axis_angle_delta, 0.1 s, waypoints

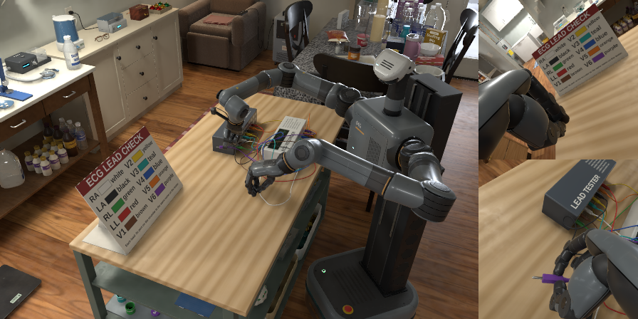R 586 -309 154, 38 19 -90, -48 -80 -37, 0, tips 16 35 107, 25 54 109, 6 45 63, -14 43 56. L 612 141 293, 17 -11 -98, -84 51 -20, 0, tips 14 -41 121, 24 -50 125, 6 -51 125, -13 -51 121. Base. Camera 992 1119 1129, -26 -78 -57, -95 31 0

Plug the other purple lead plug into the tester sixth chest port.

right position: 0.0 0.3 0.2; rotation: 0.82 0.40 0.42 0.7; thumb: 0.4 1.5 -0.7; index: -0.1 -1.4 -0.9; middle: 0.0 0.0 0.1; ring: 0.0 0.0 0.0
left position: 0.0 -0.1 -0.1; rotation: -0.42 0.29 -0.86 0.4; thumb: 0.0 -0.1 0.0; index: 0.0 -0.3 0.0; middle: 0.0 0.1 0.0; ring: 0.0 0.0 0.0
base: 0.0 0.0 0.0
